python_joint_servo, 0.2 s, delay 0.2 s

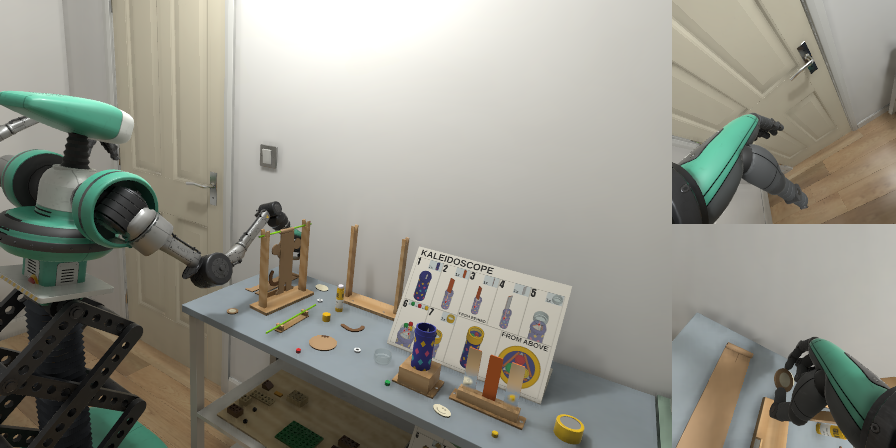R joints 50 20 -16 81 5 -85 19, 660 -299 99, -4 -16 -99, 97 -24 0, 18, tips 17 23 107, 17 69 108, 6 44 66, -10 42 58, -22 41 53. L joints 77 111 -36 112 105 -80 9, 381 462 380, 0 0 -100, -100 0 0, 96, tips 15 12 123, 21 -106 124, 4 -106 125, -13 -107 122, -28 -104 102. Torso joints 209. Base. Camera -541 -1252 677, 80 53 -27, 57 -82 8
right.servo_j([0.879, 0.345, -0.278, 1.413, 0.090, -1.485, 0.337])
right.gripper.move(0.018)
right.move_thumb(0.017, 0.023, 0.107)
right.move_index(0.017, 0.069, 0.108)
right.move_middle(0.006, 0.044, 0.066)
right.move_ring(-0.010, 0.042, 0.058)
right.move_little(-0.022, 0.041, 0.053)
left.servo_j([1.335, 1.937, -0.627, 1.956, 1.841, -1.388, 0.159])
left.gripper.move(0.096)
left.move_thumb(0.015, 0.012, 0.123)
left.move_index(0.021, -0.106, 0.124)
left.move_middle(0.004, -0.106, 0.125)
left.move_ring(-0.013, -0.107, 0.122)
left.move_little(-0.028, -0.104, 0.102)
torso.move(0.209)
base.move(0.000, 0.000, 0.000)

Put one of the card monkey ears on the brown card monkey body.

right.servo_j([0.783, 0.325, -0.296, 1.304, 0.049, -1.293, 0.382])
right.gripper.move(0.014)
right.move_thumb(0.017, 0.025, 0.105)
right.move_index(0.018, 0.065, 0.106)
right.move_ring(-0.010, 0.041, 0.059)
right.move_little(-0.021, 0.041, 0.053)
